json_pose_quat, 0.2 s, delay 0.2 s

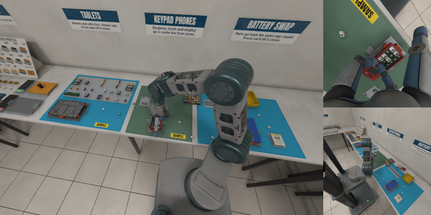R 398 227 53, 0 0 -100, 5 100 0, 4, tips 0 -11 157, 118 0 144, 0 11 157, -119 0 143. Base. Camera 13 171 692, 59 6 -81, 11 -99 0
{"arm": {"position": [0.398, 0.227, 0.053], "rotation": [0.000, -0.024, -1.000, -0.001], "gripper": 0.004, "thumb": [0.000, -0.011, 0.157], "index": [0.118, 0.000, 0.144], "middle": [0.000, 0.011, 0.157], "ring": [-0.119, 0.000, 0.143]}, "base": [0.000, 0.000, 0.000]}

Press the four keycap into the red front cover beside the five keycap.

{"arm": {"position": [0.398, 0.227, 0.057], "gripper": 0.007, "thumb": [0.000, -0.012, 0.157], "index": [0.124, 0.000, 0.138], "middle": [0.000, 0.013, 0.158], "ring": [-0.124, 0.000, 0.138]}}
